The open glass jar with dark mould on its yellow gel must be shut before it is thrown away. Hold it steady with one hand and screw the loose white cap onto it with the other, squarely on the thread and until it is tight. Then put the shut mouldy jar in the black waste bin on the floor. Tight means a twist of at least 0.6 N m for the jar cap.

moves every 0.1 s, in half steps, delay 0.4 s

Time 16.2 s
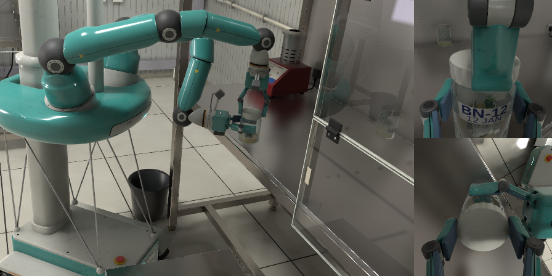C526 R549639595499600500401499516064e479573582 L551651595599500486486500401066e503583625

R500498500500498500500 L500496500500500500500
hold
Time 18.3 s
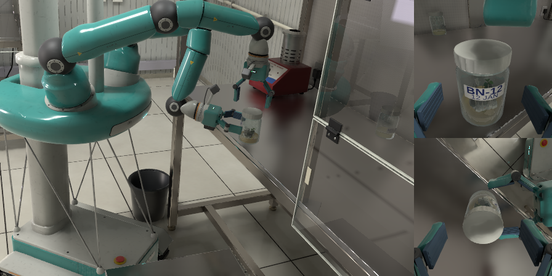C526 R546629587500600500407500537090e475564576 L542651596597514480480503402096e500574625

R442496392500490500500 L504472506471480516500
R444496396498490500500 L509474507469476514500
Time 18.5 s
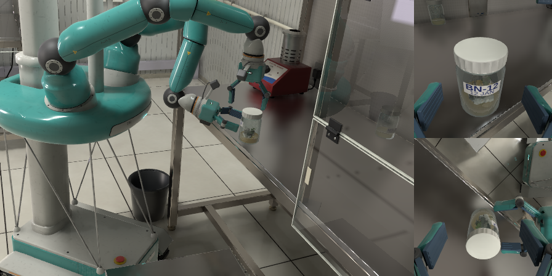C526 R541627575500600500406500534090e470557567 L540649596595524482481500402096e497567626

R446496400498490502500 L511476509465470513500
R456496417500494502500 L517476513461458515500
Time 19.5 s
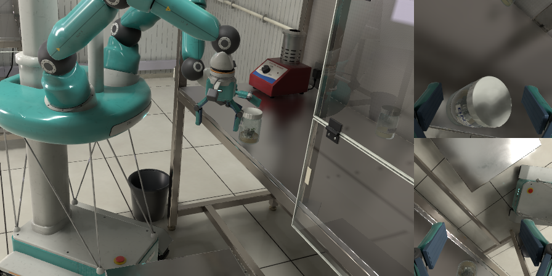C526 R518626532501600500402500522090e450545542 L548637601581556518552446433096e488548633

L493474488455444543500
L491474483457450545500
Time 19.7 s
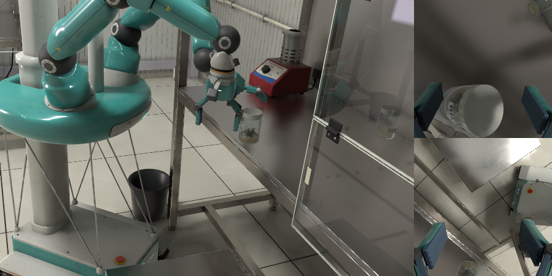C526 R518626532500600500402500522090e450545542 L550636602568569525572445457096e488547635

L489474481459456543500
R500498500 L489478483467468537500
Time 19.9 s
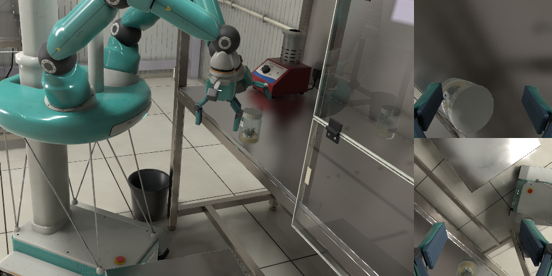C526 R518626532500600500402500522090e450545542 L551633602551581527586451484096e490546638

L491482487476478528500
L493488490485488515500
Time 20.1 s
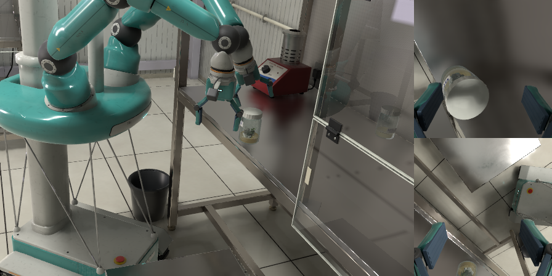C526 R518626532500600500402500522090e450545542 L550631601532592521593465510096e492547640

L496494496
hold
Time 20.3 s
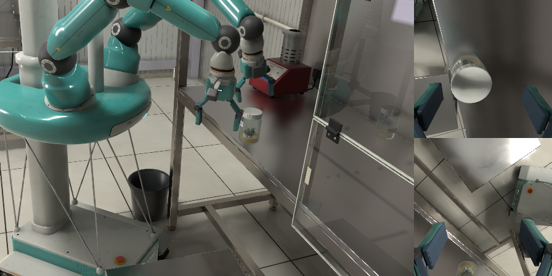C526 R518626532500600500402500522090e450545542 L549628599514598511594483529096e494549643

hold
hold
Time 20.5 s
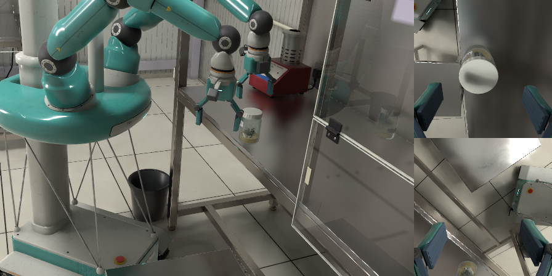C526 R518626532500600500402500522090e451545542 L549626597503600502592497538096e496551644

hold
L500522498500500500493
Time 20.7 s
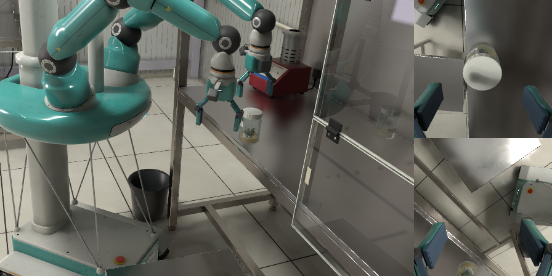C526 R518626532500600500402500522090e451545542 L548626596500600499591500540096e496551644

L500544494500500500487
L500552494
L502544496500500500488
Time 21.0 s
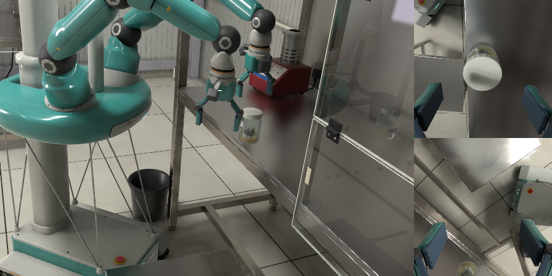C526 R518626532500600500402500522090e451545542 L548626596501600499592500540096e496551644

L500536498
L498528500
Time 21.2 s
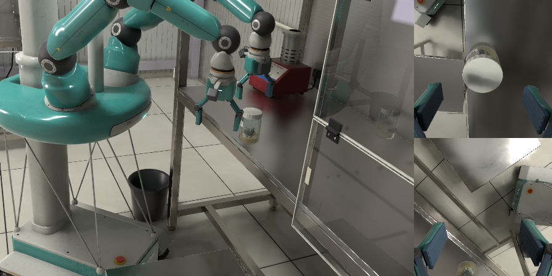C526 R518626532500600500402500522090e451545542 L548629596500600499592500540095e497551644

L498516500
hold
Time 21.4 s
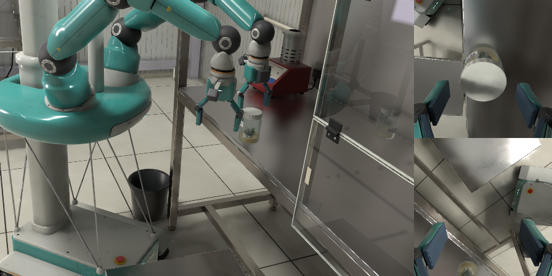C526 R518626532500600500402500522090e451545542 L549635595500600500592500540081e498554643

hold
L500496502500500500466
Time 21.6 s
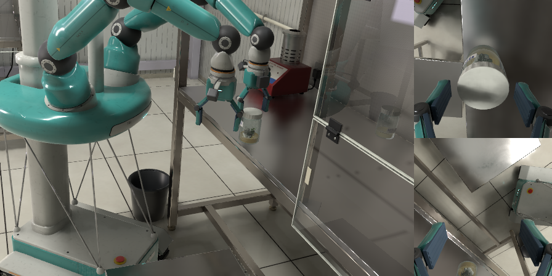C526 R518626532500600500402500522090e451545542 L549639595500600500592500540080e499556642

hold
hold
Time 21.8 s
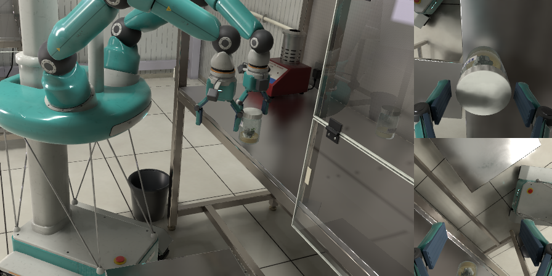C526 R518626532500600500402500522090e451545542 L549640595500600500592500540080e500556642

hold
hold
hold
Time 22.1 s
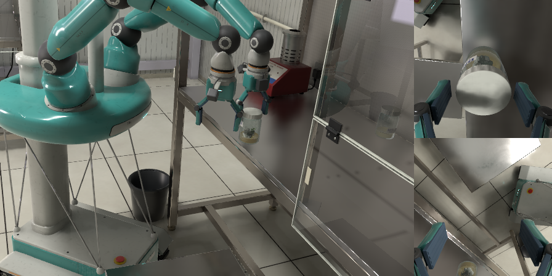C526 R518626532500600500402500522090e451545542 L549640595500600500592500540080e500556642

hold
hold
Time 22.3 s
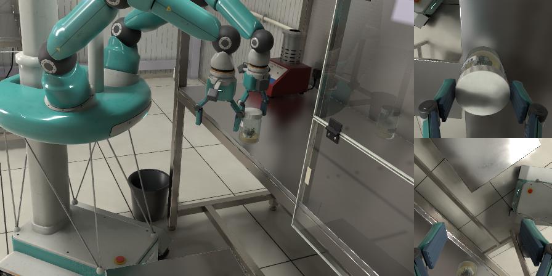C526 R518626532500600500402500522090e451545542 L549640595500600499592500540064e500556642

L486478497502498498500
L471460494504494496500
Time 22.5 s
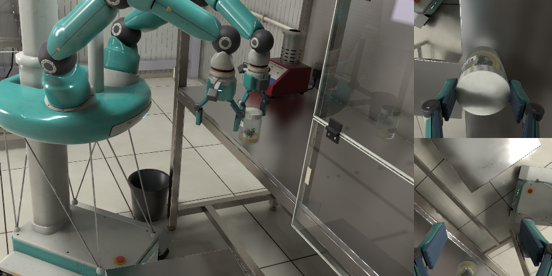C526 R518626532500600500402500522090e451545542 L549640595500600499592500540064e500556642

L457442491506492496500
L441434492506490498500
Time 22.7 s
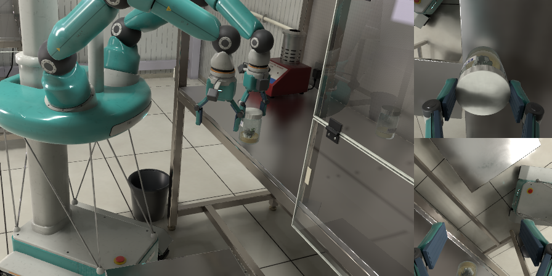C526 R518626532500600500402500522090e451545542 L549640595500600499592500540063e500556642

L421428496508488495500
L402426505510488495500
